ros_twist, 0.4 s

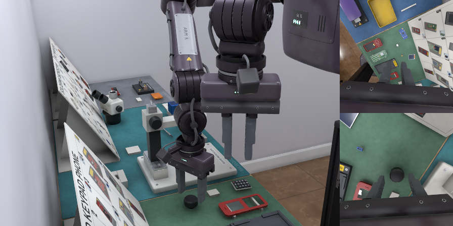R 440 -7 43, 0 0 -100, 49 -87 1, 54. L 466 269 311, -1 0 -100, 88 -47 0, 20. Base. Camera 720 718 595, -28 -88 -39, -95 32 -4

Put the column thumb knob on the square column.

right_twist: {linear: {x: 0.005, y: -0.003, z: -0.059}, angular: {x: 0.03, y: 0.00, z: 0.02}}
right_gripper: {position: 0.054}
left_twist: {linear: {x: 0.000, y: 0.000, z: 0.000}, angular: {x: 0.00, y: 0.00, z: 0.00}}
left_gripper: {position: 0.020}
cmd_vel: {linear: {x: 0.000, y: 0.000}, angular: {z: 0.000}}
